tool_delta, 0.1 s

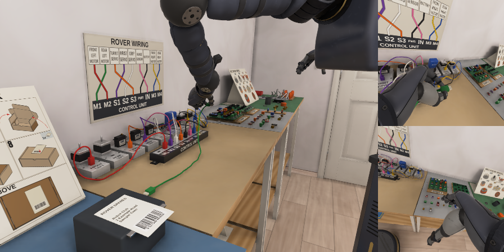R 586 45 1245, -24 94 -25, -72 0 69, 96, tips 15 -12 123, 21 106 124, 4 106 125, -13 107 122, -28 104 102. L 78 167 991, 49 60 63, 79 -1 -61, 4, tips 17 -34 124, 16 -61 125, 7 -45 64, -10 -43 57, -22 -41 52. Base. Camera 335, 0 25 97, 100 -2 0

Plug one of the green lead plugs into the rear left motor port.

R500500500r500500500 L498495483496501503496t501494498i501505499m500500500r500500500l500500500 B500500500
